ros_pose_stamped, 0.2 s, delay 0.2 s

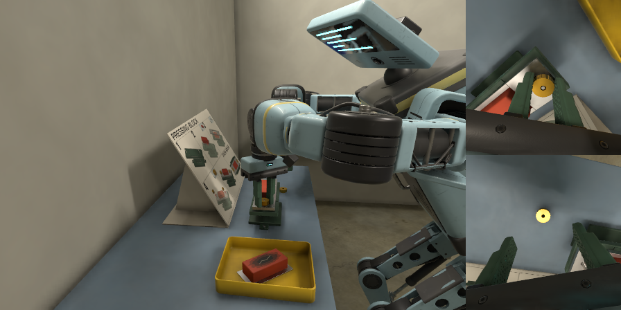R 444 -16 906, 0 0 -100, -46 89 0, 72. L 479 229 886, 1 0 -100, 77 64 1, 25. Base. Camera 387 916 1229, 23 -93 -30, -97 -23 -3
right_pose: {position: {x: 0.4439, y: -0.0159, z: 0.9064}, orientation: {x: -0.236, y: 0.972, z: 0.000, w: 0.001}}
right_gripper: {position: 0.0721}
left_pose: {position: {x: 0.4786, y: 0.2292, z: 0.8859}, orientation: {x: 0.423, y: 0.906, z: 0.002, w: 0.003}}
left_gripper: {position: 0.0249}
base: {forward: 0.0000, left: 0.0000, turn_left: 0.000}

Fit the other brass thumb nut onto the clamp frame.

right_pose: {position: {x: 0.4442, y: -0.0161, z: 0.9063}, orientation: {x: -0.236, y: 0.972, z: 0.000, w: 0.001}}
left_pose: {position: {x: 0.4781, y: 0.2286, z: 0.8858}, orientation: {x: 0.106, y: 0.994, z: 0.003, w: 0.002}}
left_gripper: {position: 0.0364}
